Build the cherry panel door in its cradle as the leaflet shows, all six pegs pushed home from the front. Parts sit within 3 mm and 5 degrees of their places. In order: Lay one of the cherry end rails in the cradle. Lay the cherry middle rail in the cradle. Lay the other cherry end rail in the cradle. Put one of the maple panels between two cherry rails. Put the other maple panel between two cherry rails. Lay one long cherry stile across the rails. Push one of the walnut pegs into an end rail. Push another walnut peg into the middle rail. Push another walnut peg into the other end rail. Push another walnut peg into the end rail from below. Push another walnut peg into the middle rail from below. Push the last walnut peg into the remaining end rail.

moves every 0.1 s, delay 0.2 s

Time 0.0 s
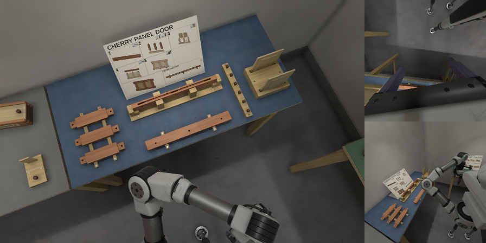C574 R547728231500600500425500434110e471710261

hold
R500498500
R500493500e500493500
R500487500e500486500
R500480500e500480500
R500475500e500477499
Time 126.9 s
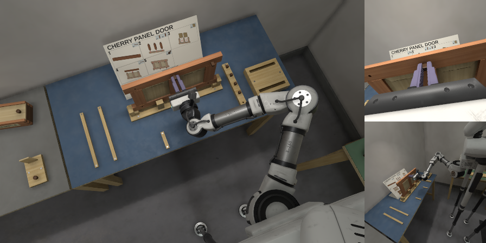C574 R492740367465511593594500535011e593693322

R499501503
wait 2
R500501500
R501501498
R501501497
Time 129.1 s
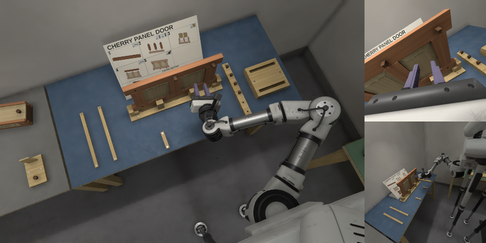C574 R524754364490544589597524499030e615700312

R555527512476519510500
R555526512476519510500e527504475
R554527511476519511500e523505477
R552527510476519511500
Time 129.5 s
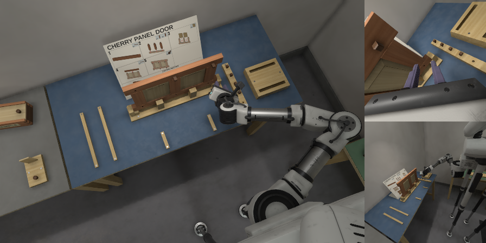C574 R547765369503571571588532464030e629703301

R546529509475519511500
R537529508474520512500
R526529506474521512500
R516529503474520511500
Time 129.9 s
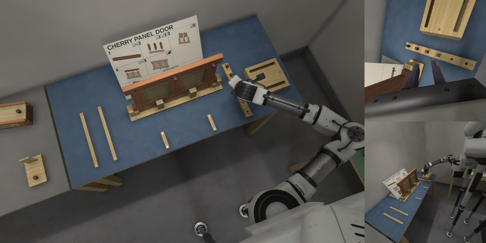C574 R566777373505591541568527431030e634708296

R508528502476519511500
R503525502478517510500
R501518501483513507500
R500512501489509505500
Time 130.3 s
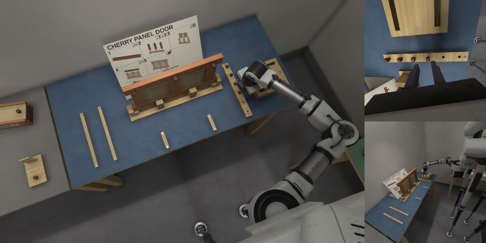C574 R570788374496600507543508410030e629718301

R500506500495505502500
hold
R500500500500500500500
hold
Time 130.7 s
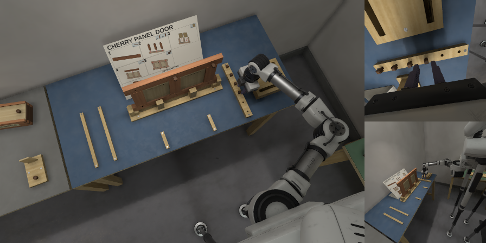C574 R571791374492600497535500406030e627721303

hold
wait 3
R500508499e500500500
R500515498500499499500
R500519498
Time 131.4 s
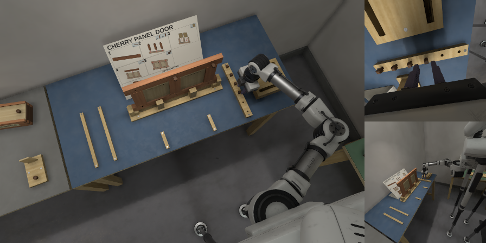C574 R571791374492600497535500406030e627721303

R500516499
R500510500
hold
R500500500
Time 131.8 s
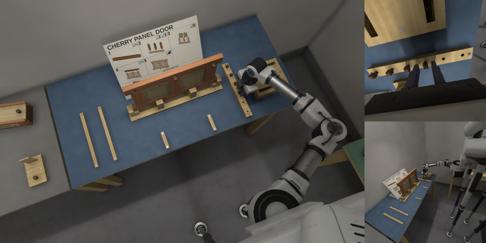C574 R570798374493600497536500407030e627723303

R500500499500500500470
hold
hold
hold
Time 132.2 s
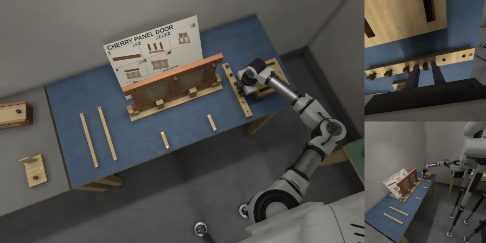C574 R570798373493600497536500407030e627724303

hold
hold
hold
hold
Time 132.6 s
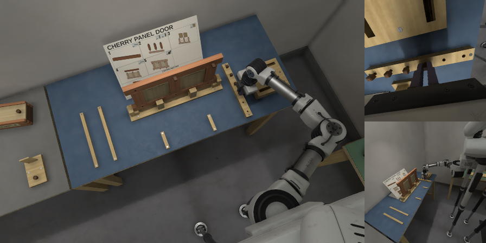C574 R570798373493600497536500407011e627724303

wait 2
R500490500
R500480500
R500469500505496498500e506480496
R499466500510492495500e508474493
R499472499517486492500e512475489
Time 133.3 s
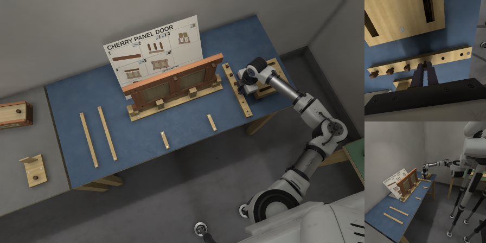C574 R571795373493600497536500407011e627722303

R496482499522482490500
R489487496525480489500
R480485494525481489500
R467482489524482490500
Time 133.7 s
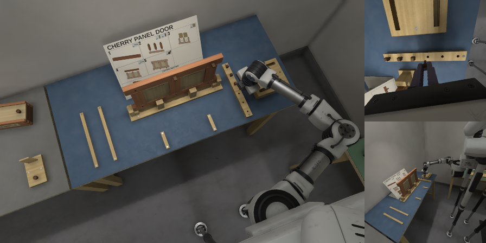C574 R570784373502598518552515416011e631713299

R455481485522483490500
R449480483519484491500
R447481483516486492500e476489524
R447481483515488493500e469490528
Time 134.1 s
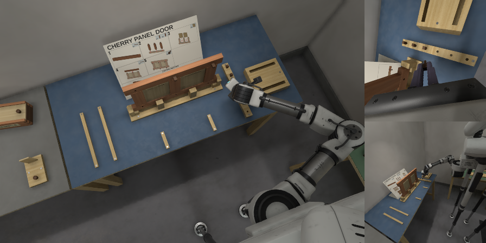C574 R555776368506584554577530444011e630707301

R447481483515488493500e466491529
R447481483515488494500e461493529
R446481482516488494500e454493530
R446481481516488493500
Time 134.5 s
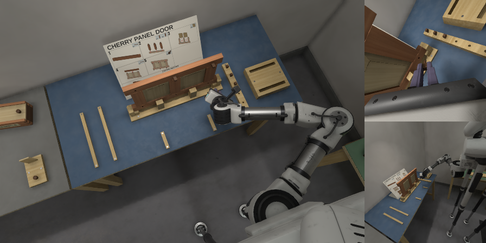C574 R536769362504571570588532463011e620704309

R446481481515488493500
R446481482515488493500
R445480481515488493500
R445480481515488493500
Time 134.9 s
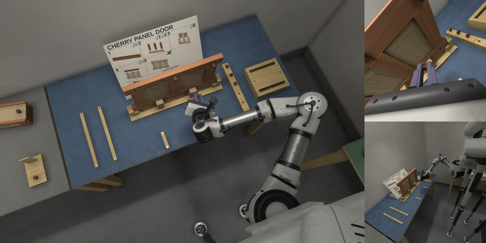C574 R513761355496554584595528486011e600701321

R445480480515487493500
R446481480515487493500e441487504
R445481480515488493500
R445480480515488493500
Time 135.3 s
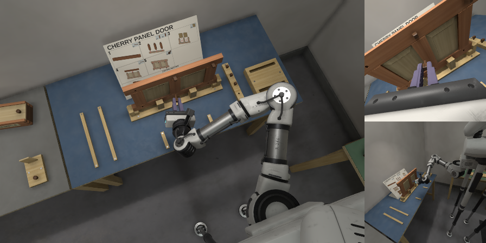C574 R488752346483534592598518511011e570696327

R447481482515488494500
R454483494512490495500
R463487507508493497500
R476492516504496498500
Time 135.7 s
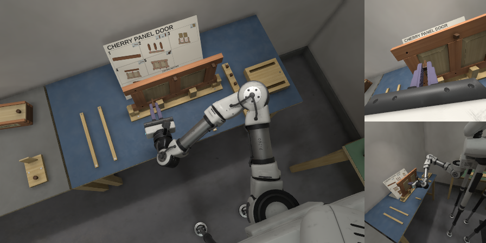C574 R468744339472518594596506528011e553693326

R487495517502498499500
R495498511
Re500496499
hold
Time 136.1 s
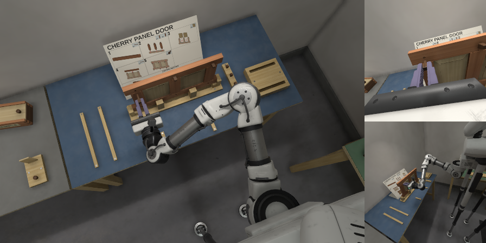C574 R457740344466512593594500534011e548691325

hold
hold
hold
hold
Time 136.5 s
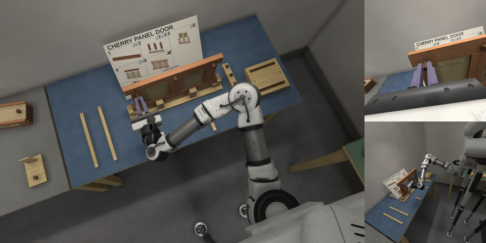C574 R457740345466512593594500534011e547690324

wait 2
R500500501
R498499503
R497499504
R497499505
R498500506
R498500506
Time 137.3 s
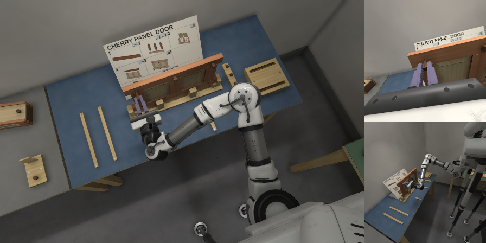C574 R456740346466512593594500534011e547690324

R498501505
R498501505
R498500505
R498500506
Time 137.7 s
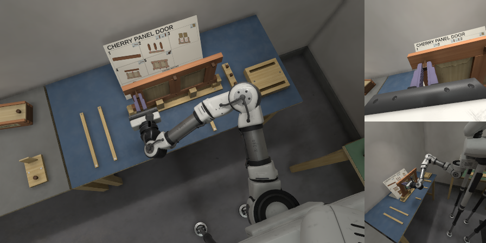C574 R455740348466512593594500534011e548690325

R498500505
R498501505500499500500
R498500505
R499501505
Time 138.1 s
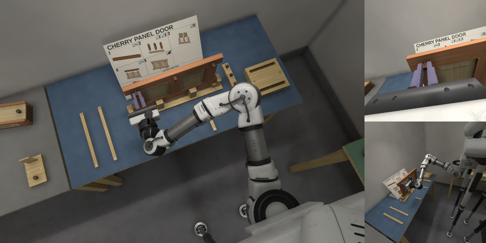C574 R454740350466512593594500534011e548690325

R499501505
R498501506501500500500
R498501506
R498501505
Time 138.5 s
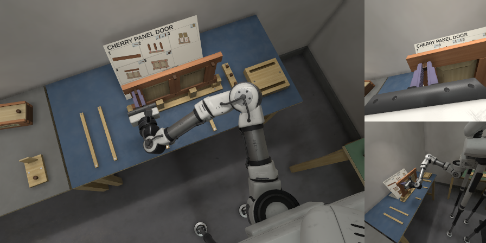C574 R454740352465511593594500535011e548690325

R499501504
hold
hold
R500501500
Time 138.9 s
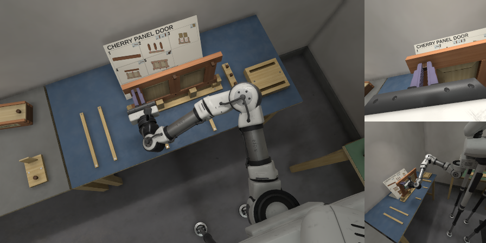C574 R453740354465511593594499535011e548691325

R501501499
R501501498
R501501498499500500515
hold
hold
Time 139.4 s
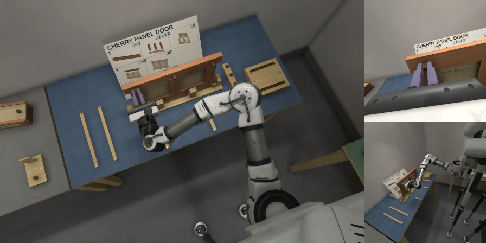C574 R453740353465510593594500535011e548691325

R500500500
hold
hold
hold
